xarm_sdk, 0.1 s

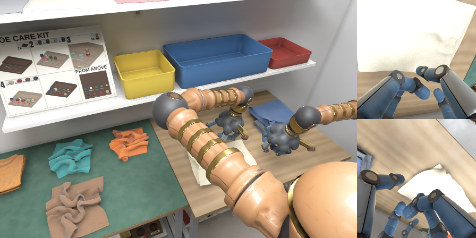R 558 -147 143, 35 1 -94, 8 100 5, 40, tips 0 -47 179, -21 0 142, 0 13 179, -48 0 179. L 706 18 116, 12 15 -98, -74 68 2, 40, tips 0 12 179, -21 0 142, 0 -48 179, -72 0 179. Base. Camera 25 507 920, 72 -27 -64, -35 -94 1
right.set_servo_cartesian([558.4, -147.3, 143.4, 177.2, 20.6, 174.1])
right.set_gripper_position(174)
right.move_thumb(0.0, -47.0, 178.6)
right.move_index(-20.8, 0.0, 141.6)
right.move_middle(0.1, 12.6, 178.5)
right.move_ring(-47.6, 0.0, 179.0)
left.set_servo_cartesian([706.4, 18.2, 116.5, 179.1, 11.2, -132.7])
left.set_gripper_position(175)
left.move_thumb(0.0, 12.2, 179.1)
left.move_index(-20.6, 0.0, 142.0)
left.move_middle(0.2, -47.6, 179.0)
left.move_ring(-72.0, 0.1, 178.7)
base.move(0.0, 0.0, 0.0)

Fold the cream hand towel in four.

right.set_servo_cartesian([551.8, -148.0, 132.6, 177.0, 22.7, 173.1])
right.set_gripper_position(175)
right.move_thumb(0.0, -46.8, 178.7)
right.move_index(-20.3, 0.0, 142.3)
right.move_middle(0.1, 12.5, 178.5)
right.move_ring(-47.5, 0.0, 179.1)
left.set_servo_cartesian([719.9, 2.3, 116.4, 179.6, 11.0, -140.0])
left.set_gripper_position(173)
left.move_thumb(0.0, 11.8, 179.0)
left.move_index(-20.6, 0.0, 142.1)
left.move_middle(0.2, -47.5, 179.1)
left.move_ring(-71.5, 0.1, 178.8)
